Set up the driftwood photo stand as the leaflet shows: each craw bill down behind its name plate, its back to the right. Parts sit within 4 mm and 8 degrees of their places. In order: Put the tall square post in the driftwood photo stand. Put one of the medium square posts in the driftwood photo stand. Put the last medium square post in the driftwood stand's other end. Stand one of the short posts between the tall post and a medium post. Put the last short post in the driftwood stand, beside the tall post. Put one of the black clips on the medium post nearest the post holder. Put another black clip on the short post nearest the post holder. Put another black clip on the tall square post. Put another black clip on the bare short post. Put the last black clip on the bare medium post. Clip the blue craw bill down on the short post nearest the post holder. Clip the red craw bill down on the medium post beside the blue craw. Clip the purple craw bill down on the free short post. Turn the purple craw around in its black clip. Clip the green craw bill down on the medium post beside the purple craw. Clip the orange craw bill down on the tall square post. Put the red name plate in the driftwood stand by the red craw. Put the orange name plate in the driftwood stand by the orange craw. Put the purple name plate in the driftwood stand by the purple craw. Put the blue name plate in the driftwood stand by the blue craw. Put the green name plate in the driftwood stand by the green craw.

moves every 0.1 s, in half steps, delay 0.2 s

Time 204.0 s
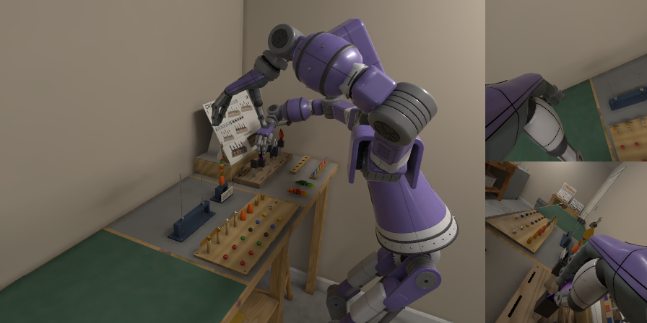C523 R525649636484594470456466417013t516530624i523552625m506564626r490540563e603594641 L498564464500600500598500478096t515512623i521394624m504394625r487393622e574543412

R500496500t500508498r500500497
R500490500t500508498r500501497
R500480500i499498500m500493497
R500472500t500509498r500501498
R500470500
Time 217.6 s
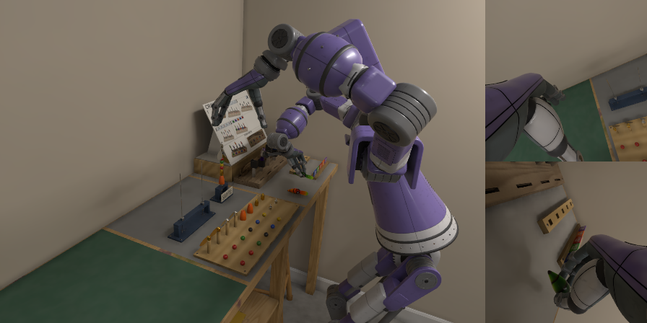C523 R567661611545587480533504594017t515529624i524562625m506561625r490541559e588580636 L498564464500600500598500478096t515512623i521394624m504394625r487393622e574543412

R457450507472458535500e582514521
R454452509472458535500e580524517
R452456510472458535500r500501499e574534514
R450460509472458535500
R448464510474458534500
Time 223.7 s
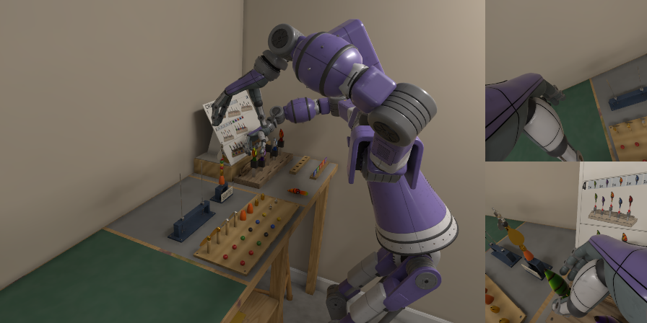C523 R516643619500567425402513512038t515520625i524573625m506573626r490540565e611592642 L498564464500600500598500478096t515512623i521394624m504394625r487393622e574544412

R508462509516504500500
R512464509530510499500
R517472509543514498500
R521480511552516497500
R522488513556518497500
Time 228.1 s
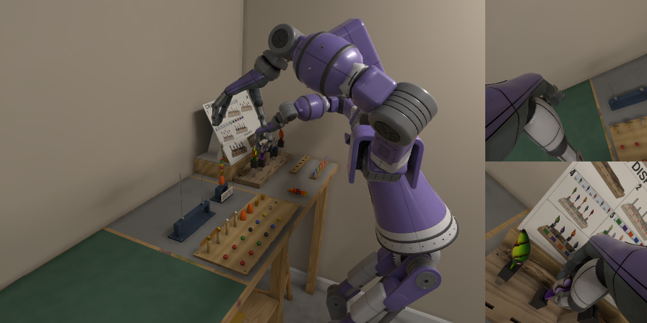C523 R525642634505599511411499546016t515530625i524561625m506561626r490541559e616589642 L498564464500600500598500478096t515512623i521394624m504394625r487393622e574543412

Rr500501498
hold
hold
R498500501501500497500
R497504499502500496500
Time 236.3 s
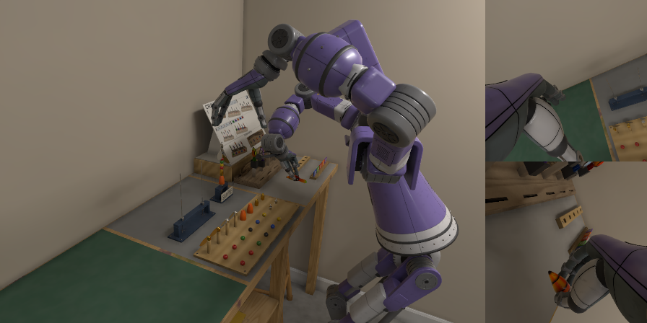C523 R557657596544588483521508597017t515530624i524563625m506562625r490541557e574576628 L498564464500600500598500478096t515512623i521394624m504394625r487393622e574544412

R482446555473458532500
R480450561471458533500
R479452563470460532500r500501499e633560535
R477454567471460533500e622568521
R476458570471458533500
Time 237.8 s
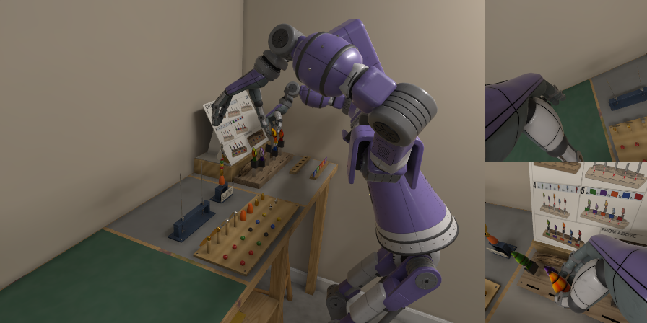C523 R537626645506577436411533531017t515530624i524563625m506562625r490543555e626592641 L498564464500600500598500478096t515512623i521394624m504394625r487393622e574544412

R486518531487482517500
R493522516493490511500
R499516505
R501508502
hold
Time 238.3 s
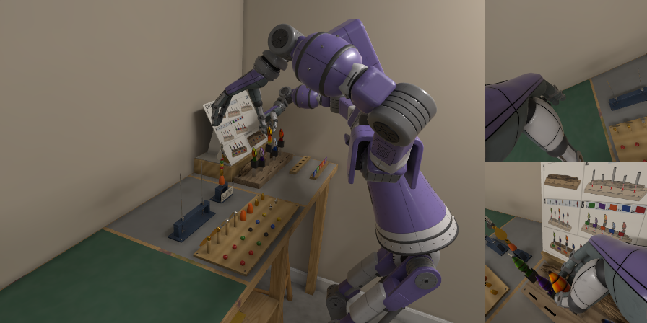C523 R533629654507569428402520509017t515530624i524563625m506562625r490543555e611588641 L498564464500600500598500478096t515512623i521394624m504394625r487393622e574544412

hold
hold
R502502499504502502500
R503506498506504506500
R504508500510506508500
R503512501
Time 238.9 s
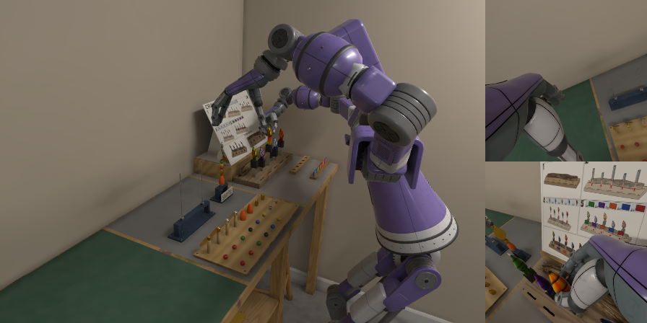C523 R533630654506570429402519511017t515530624i524563625m506562625r490543555e613589642 L498564464500600500598500478096t515512623i521394624m504394625r487393622e574544412

R500512500
R500514500498502501500
R502512503497502502500
R503512505495500503500
R503510505493500504500
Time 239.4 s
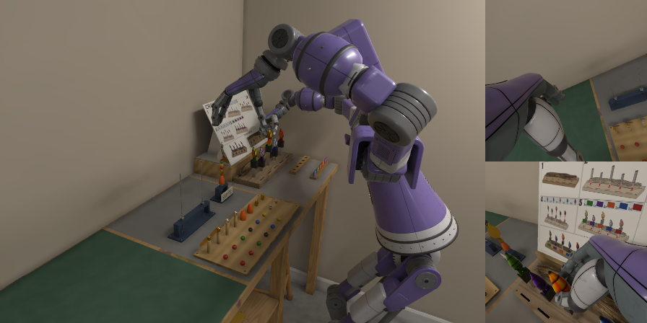C523 R534633654501572431402515514017t515530624i524563625m506562625r490543555e616590642 L498564464500600500598500478096t515512623i521394624m504394625r487393622e574544412

R503512505493500504500
R503512505493500504500
R502510503495500503500
hold
R500500500
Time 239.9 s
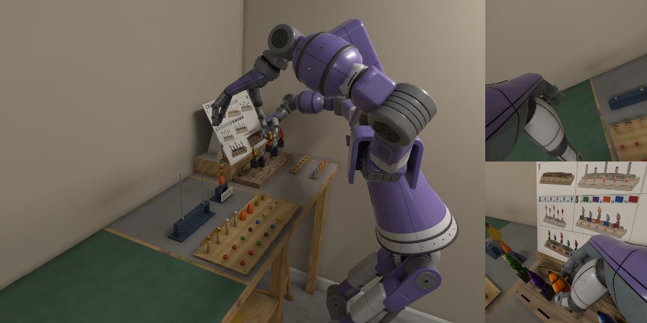C523 R534636655499568427402512513017t515530624i524563625m506562625r490543555e615591642 L498564464500600500598500478096t515512623i521394624m504394625r487393622e574544412

hold
hold
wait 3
Rt500509498i499495499m500495499
Rt500504499i500498499m500498499
Rt500499500i500501500m500501500
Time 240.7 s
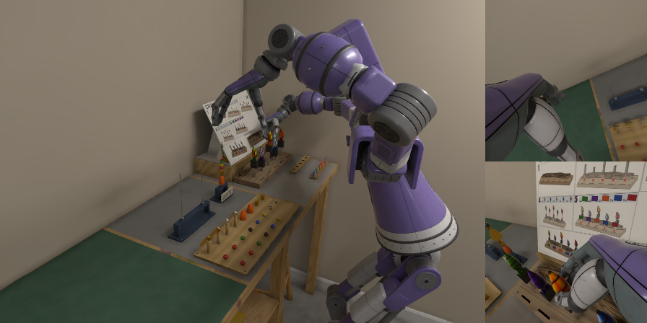C523 R534636655498568427402512513017t515530624i524563625m506562625r490543555e614591642 L498564464500600500598500478096t515512623i521394624m504394625r487393622e574544412

Rt500499500
Rt500499500i500502500m500502500
Rt500498500i500502500m500502500
Rt500496500i500505500m500505500r500500501
Rt500493500i500508500m500509500r500498505
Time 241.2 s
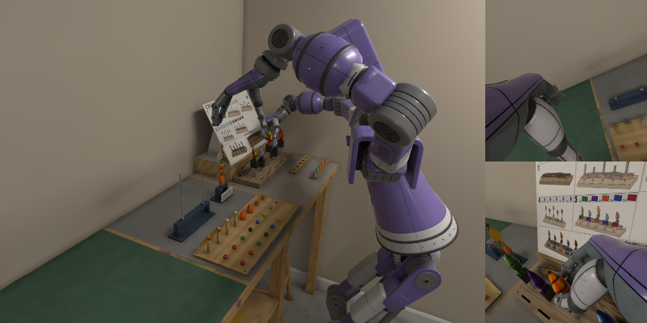C523 R534636655498568427402512513021t515528624i524565625m506564625r490543555e614591642 L498564464500600500598500478096t515512623i521394624m504394625r487393622e574544412

Rr500497506
Rr500498506
Rr500499505
Rt500499500r500500504
hold
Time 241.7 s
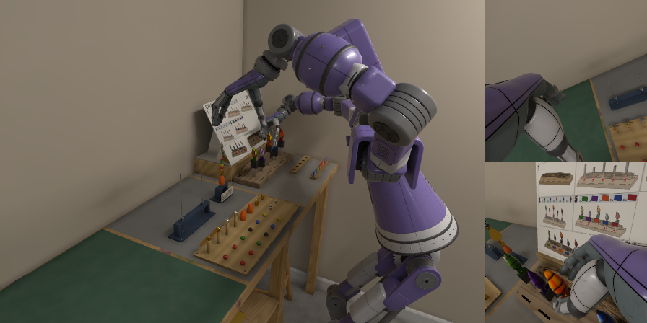C523 R534636655498568427402512513037t515521624i524573625m506573625r490540563e615591642 L498564464500600500598500478096t515512623i521394624m504394625r487393622e574544412

R502486503
R504470507
R500448504508498502500
R495434496518496508500
R479438464530494515500
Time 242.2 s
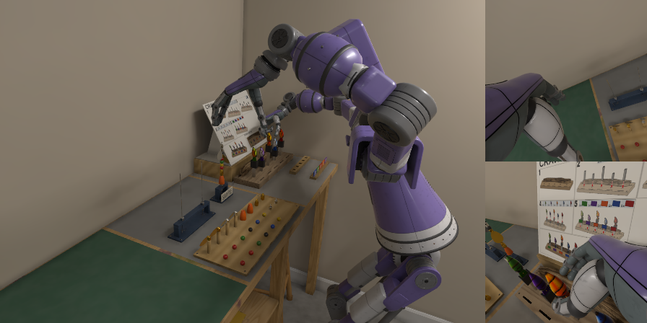C523 R535632656498568427402512513038t515521624i524573625m506573625r490540566e615591642 L498564464500600500598500478096t515512623i521394624m504394625r487393622e574544412

R459456431540492520500
R447472411545490525500
R443486404545490525500
R446494404545490525500
R452500412539492523500
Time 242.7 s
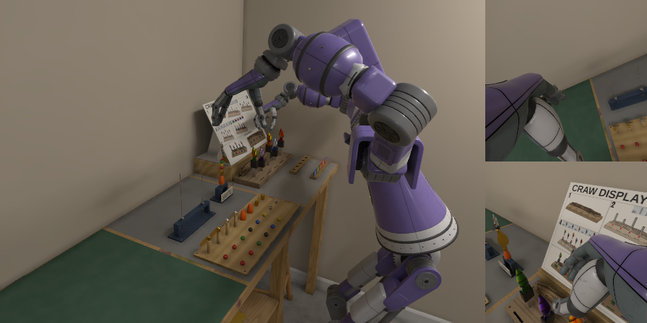C523 R526621643490587452401492507038t515520624i524573625m506573625r490540566e623591641 L498564464500600500598500478096t515512623i521394624m504394625r487393622e574543412

R462504427532494518500
R468508442527494514500
R481504467515496510500
R491502485
R499502498500500500500
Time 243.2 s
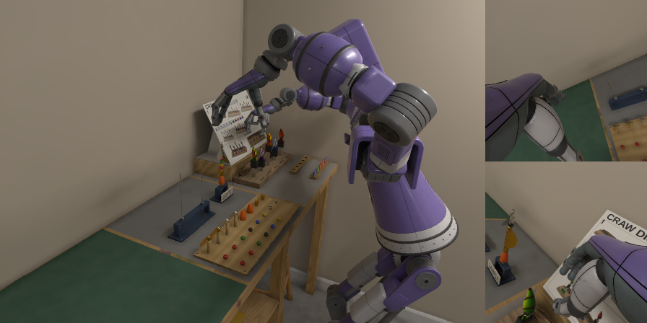C523 R514622625477595480403476496038t515520624i524573625m506573625r490540566e623591641 L498564464500600500598500478096t515512623i521394624m504394625r487393622e574543412

hold
hold
Rt500498501i499503501m500498499
Rt500489502i498513502m499485490
Rt500478501i496522501m499475474
Rt500473498i493524498m500475458
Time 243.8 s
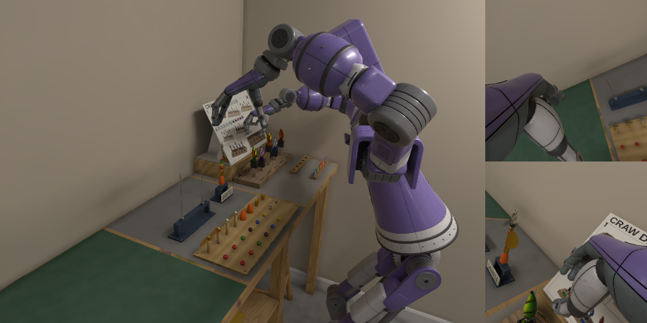C523 R514622624476595481403475496040t515519625i523576626m506571624r490540566e622590641 L498564464500600500598500478096t515512623i521394624m504394625r487393622e574544412

Rt500479497i494518496m502487467
Rm500499481
Ri498504499m500500492
Rm500500495
hold
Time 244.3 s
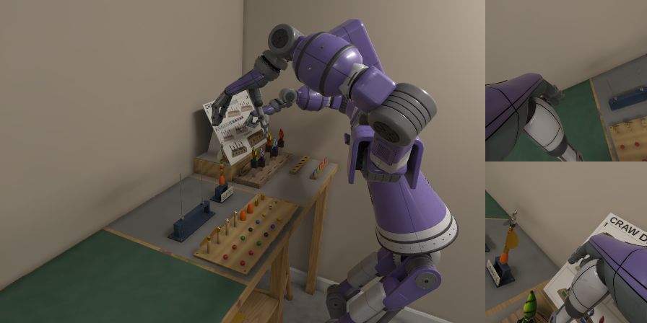C523 R514622624476595481403475496071t515488623i516605624m506544578r490540566e622590641 L498564464500600500598500478096t515512623i521394624m504394625r487393622e574544412

hold
hold
B499501495
B497502483
B495505468
B492507455
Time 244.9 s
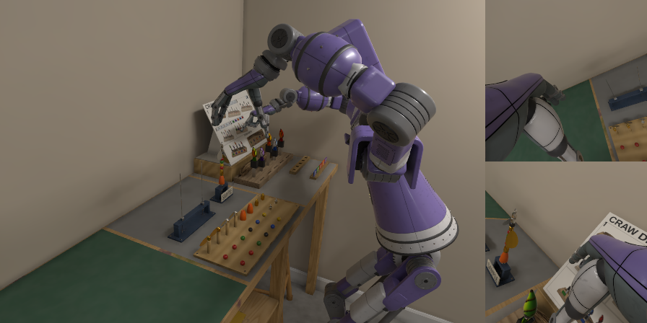C523 R516622626476595481403475497072t515488623i515606624m506544574r490540566e625590641 L497564466500600500597500476096t515512623i521394624m504394625r487393622e572544412

R502498499 B490509444
B489510435
B488511427
B487512422
B487512422
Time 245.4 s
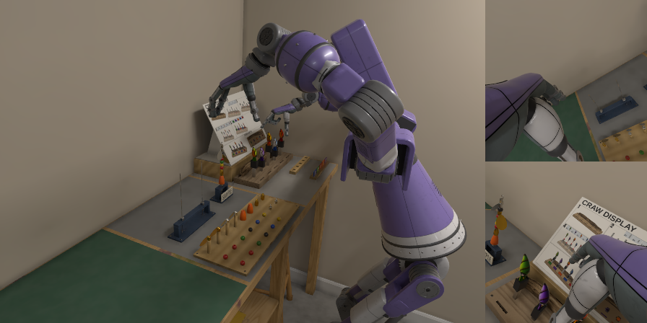C523 R545622639472595486405475518072t515488623i515606624m506544574r490540566e655590631 L494564487500600500590500457096t515512623i521394624m504394625r487393622e556543419

B487512426
B488511430
B490509439
B491508447
B493506459
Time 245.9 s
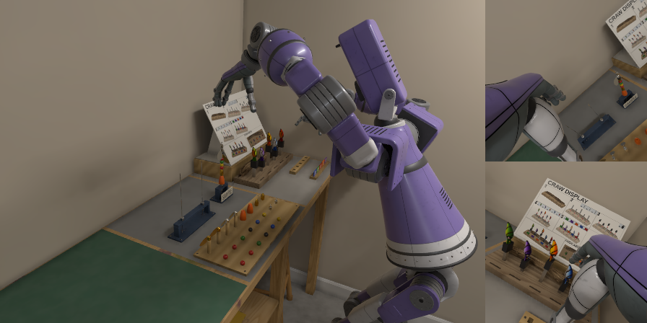C523 R585622646470595494413475542072t515488623i515606624m506544574r490540566e689590611 L496564512500600500576500435096t515512623i521394624m504394625r487393622e539543431

B495504473
B498502488
hold
hold
hold
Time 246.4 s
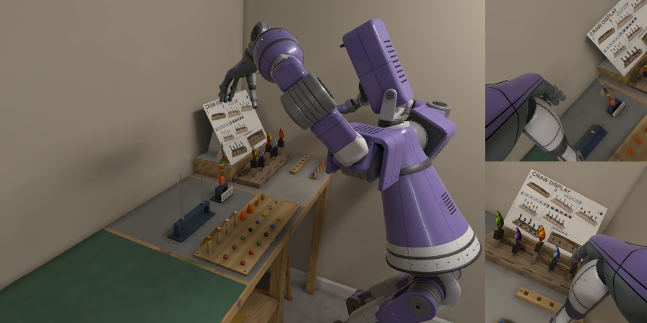C523 R598622646469595497417475549072t515488623i515606624m506544574r490540566e699590602 L498564521500600500570500429096t515512623i521394624m504394625r487393622e533543436

hold
hold
hold
hold
hold
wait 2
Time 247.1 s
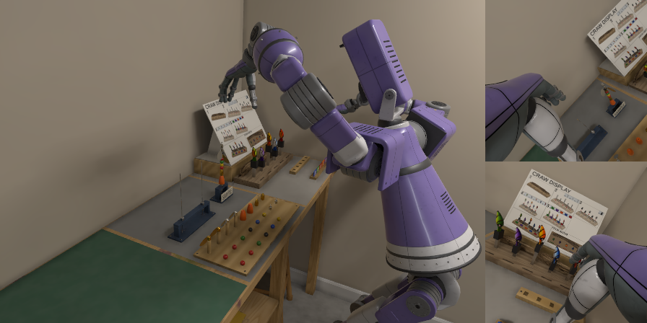C523 R598622647470595497416475549072t515488623i515606624m506544574r490540566e698590603 L498564521500600500570500429096t515512623i521394624m504394625r487393622e533544436

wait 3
R501516502505500497500t500508502i500492502
R500532504511500491500t500513502i500486502
R501550506518500487500t500515501i500484501
R500562507522502482500t500510500i500489500
R501578509529502478500t500508499i500490499
R500588512534502475500t500510500i500489500
R500598512536502474500t500511500i500488500
